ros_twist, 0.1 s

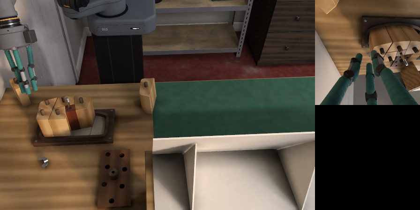R 572 -237 1015, 47 13 -87, -65 71 -25, 27. Base. Camera 1332 154 1718, -69 3 -73, 4 100 -1

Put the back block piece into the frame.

twist: {linear: {x: -0.205, y: -0.143, z: 0.015}, angular: {x: -0.01, y: 0.04, z: -0.44}}
gripper: {position: 0.027}
cmd_vel: {linear: {x: 0.000, y: 0.000}, angular: {z: 0.00}}
